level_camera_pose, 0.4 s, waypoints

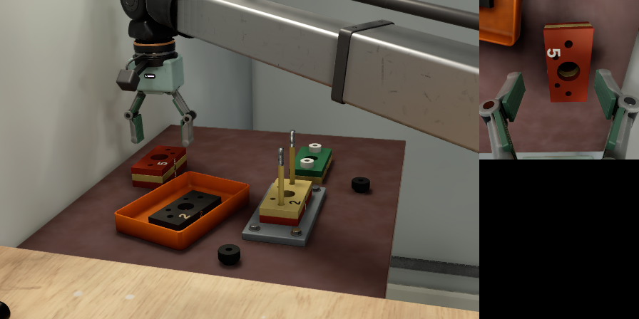R -135 329 944, 0 100 0, -96 1 28, 75. Base. Camera 399, -1 36 93, 100 3 0
R466582486500600500404501528075 B500500500

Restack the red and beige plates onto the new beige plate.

R464596488500600500404500528075
